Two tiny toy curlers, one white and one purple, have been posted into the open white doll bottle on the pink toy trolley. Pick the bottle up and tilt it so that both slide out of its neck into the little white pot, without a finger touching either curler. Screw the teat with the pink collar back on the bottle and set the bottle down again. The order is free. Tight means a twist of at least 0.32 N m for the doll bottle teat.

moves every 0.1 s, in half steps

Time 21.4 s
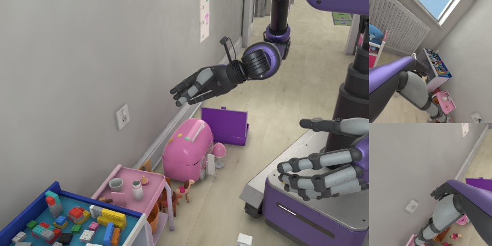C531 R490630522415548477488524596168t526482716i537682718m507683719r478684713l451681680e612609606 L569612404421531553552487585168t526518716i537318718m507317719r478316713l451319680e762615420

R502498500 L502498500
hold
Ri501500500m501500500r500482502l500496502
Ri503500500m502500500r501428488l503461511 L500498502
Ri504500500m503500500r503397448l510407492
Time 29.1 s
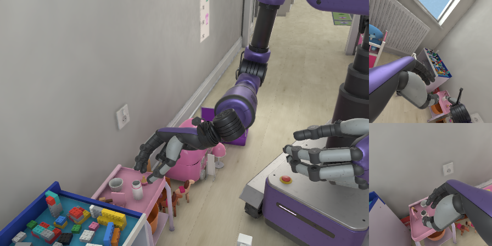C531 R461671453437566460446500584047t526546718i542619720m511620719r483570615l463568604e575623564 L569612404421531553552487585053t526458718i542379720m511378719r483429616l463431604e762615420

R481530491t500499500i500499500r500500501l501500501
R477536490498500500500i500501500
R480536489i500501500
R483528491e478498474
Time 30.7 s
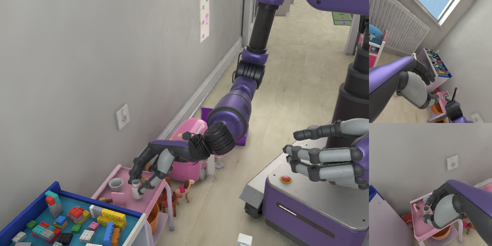C531 R454679449437566459446501584027t526555717i541608719m511609719r483570614l463568602e571623558 L569612404421531553552487585053t526458718i542379720m511378719r483429616l463431604e762615420

R497452504508498499500i499493498r500500495l501501496
R491450505513498496500t501516496i498491498m500492498r500500495l501501496e472496485
R484454510519496493500r500501495l501501496
R482460511526494490500r500501495l501501496
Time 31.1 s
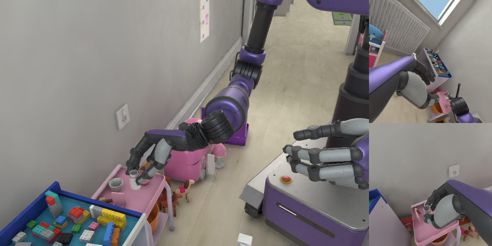C531 R452669451441572464444494582026t526556717i541607720m511608719r483570607l463570597e566622558 L569611404421531553552487585053t526458718i542379720m511378719r483429616l463431604e762615420

R480468513530492489500i499491497m500493497r499501495l500501496
R478470513532492489500
R478474513532494489500r499501495l500501496
R478476511532494491500e462492457
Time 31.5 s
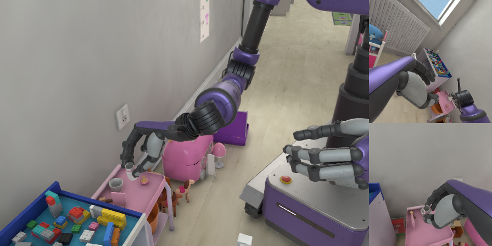C531 R448664455450584480438481576025t526555717i542607719m511608719r483571602l462571592e557620554 L569612404421531553552487585053t526458718i542379720m511378719r483429616l463431604e762615421

R478482511532492489500t502516496r500502497l500501497e479496452
R480488513532492489500e477494454
R478490513530494491500r499503498l500502499e466488460
R480496513530494491500e471490457
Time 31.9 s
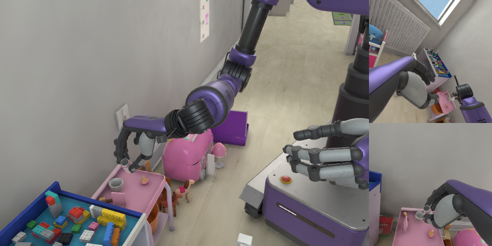C531 R444662459458591500431469565026t526555717i542607719m511607719r483573599l462572589e552619547 L569611404421531553552487585053t526458718i542379720m511378719r483429616l463431604e762615421

R480502511532492489500e486494451
R480506511532492489500r500502499e483492453
R480512511530492491500e472486461
R482516511530492491500e465482468
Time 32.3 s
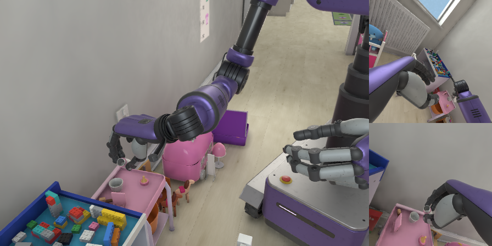C531 R440664463467592521424460552026t526555717i542607719m511607719r482575598l461574589e547617539 L569611404421531553552487585053t526458718i542379720m511378719r483429616l463431604e762615421

R482522511530492489500
R480524511530492489500
R480528511528492488500
R482532513528490488500
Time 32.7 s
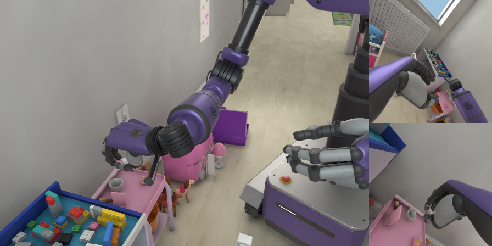C531 R436670466473586543418456537026t526555717i542607719m511607719r483575598l461574589e540613532 L569612404421531553552487585053t526458718i542379720m511378719r483429616l463431604e762615421

R486530512526490488500
R486526510522492491500
R491518507513494494500
R495512505507496495500
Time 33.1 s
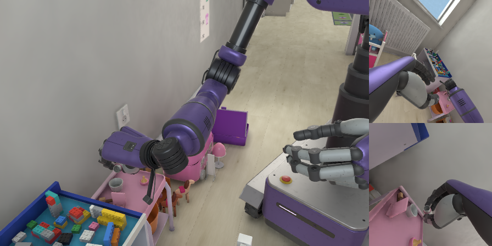C531 R433675470477578558413456524026t526555717i542607719m511607719r483575598l461574589e537610527 L569612404421531553552487585053t526458718i542379720m511378719r483429616l463431604e762615421

hold
R500500502498498500500
hold
hold
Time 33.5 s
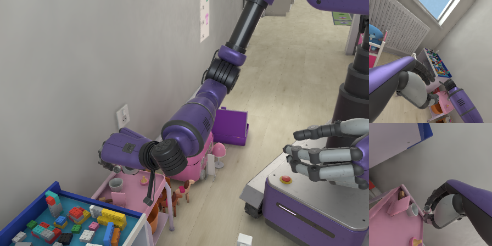C531 R432676470477578559413457523026t526555717i542607719m511607719r483575598l461574589e536610527 L569612404421531553552487585053t526458718i542379720m511378719r483429616l463431604e762615420

R495510493530482491500e477482466
R488520484564466478500e467470440
R487526480582462471500e474466413 L500500500
R489522482580464470500e488466409
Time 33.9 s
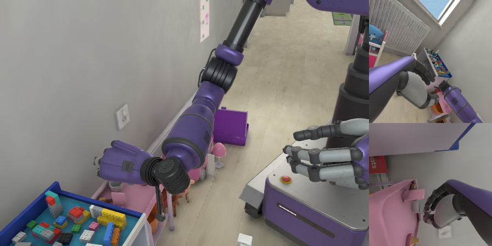C531 R430679469473551582406468489026t526555717i542607719m511607719r483575598l461574589e532606516 L569612404421531553552487585053t526458718i542379720m511378719r483429616l463431604e762615421

R492510489554476478500e499474431
R499504496524488488500e502484460
R500502498509492493500
R500500498509494495500
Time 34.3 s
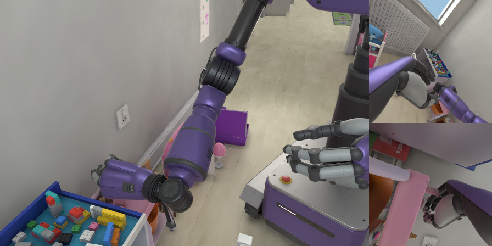C531 R428680467468526591405484471026t526555717i542607719m511607719r483575598l461574589e532601505 L569611404421531553552487585053t526458718i542379720m511378719r483429616l463431604e762615420

R500502498511496496500
R500500498513496496500
R502498500515496496500
R502496500515496496500
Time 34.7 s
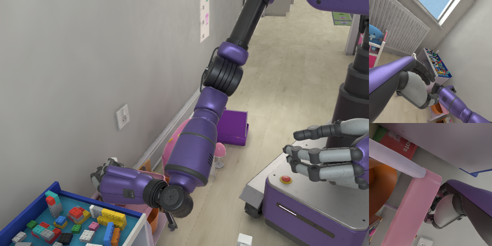C531 R428680467467515593406491468026t526555717i542607719m511607719r483575598l461574589e533598497 L569611404421531553552487585053t526458718i542379720m511378719r483429616l463431604e762615421

R504498501515498496500
R504494503513498496500
R508488503507498497500
R507490507500498498500
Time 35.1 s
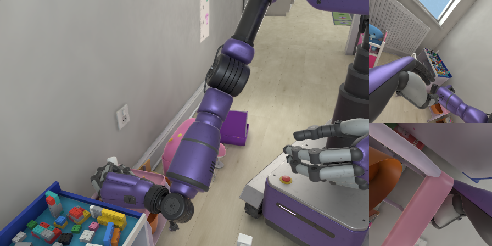C531 R428680467466505594406496467026t526555717i542607719m511607719r483575598l461574589e536593485 L569611404421531553552487585053t526458718i542379720m511378719r483429616l463431604e762615420

R505490507498498498500
hold
R501492504496498497500
R498490498492498497500
